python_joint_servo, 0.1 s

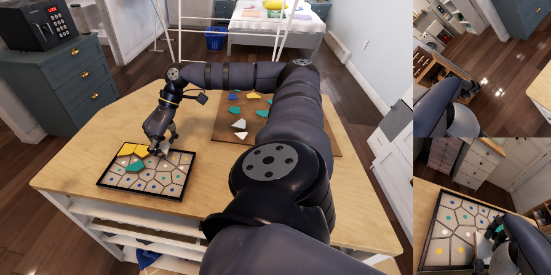R joints 61 87 -67 105 122 -71 -72, 401 -369 48, -1 0 -100, 12 99 0, 23, tips 16 20 106, 17 73 107, 6 45 62, -10 42 56, -22 42 51. L joints 94 12 -69 82 56 -97 63, 610 -9 232, 1 0 -100, -100 0 -1, 96, tips 15 12 123, 21 -106 124, 4 -106 125, -13 -107 122, -28 -104 102. Torso joints 635. Base. Head -61 44. Camera 90 -72 496, 35 -63 -70, -88 -48 0
right.servo_j([1.072, 1.516, -1.170, 1.839, 2.138, -1.246, -1.256])
right.gripper.move(0.023)
right.move_thumb(0.016, 0.020, 0.106)
right.move_index(0.017, 0.073, 0.107)
right.move_middle(0.006, 0.045, 0.062)
right.move_ring(-0.010, 0.042, 0.056)
right.move_little(-0.022, 0.042, 0.051)
left.servo_j([1.642, 0.201, -1.211, 1.439, 0.972, -1.696, 1.095])
left.gripper.move(0.096)
left.move_thumb(0.015, 0.012, 0.123)
left.move_index(0.021, -0.106, 0.124)
left.move_middle(0.004, -0.106, 0.125)
left.move_ring(-0.013, -0.107, 0.122)
left.move_little(-0.028, -0.104, 0.102)
torso.move(0.635)
base.move(0.000, 0.000, 0.000)
head.move(-1.067, 0.772)

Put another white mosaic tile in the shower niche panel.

right.servo_j([1.109, 1.309, -1.136, 1.733, 2.055, -1.314, -1.207])
right.gripper.move(0.008)
right.move_thumb(0.016, 0.026, 0.105)
right.move_index(0.018, 0.066, 0.105)
right.move_middle(0.006, 0.044, 0.063)
right.move_ring(-0.011, 0.042, 0.057)
right.move_little(-0.021, 0.041, 0.051)
left.servo_j([1.642, 0.202, -1.210, 1.439, 0.972, -1.696, 1.095])
base.move(0.000, 0.000, 0.001)
head.move(-1.065, 0.772)
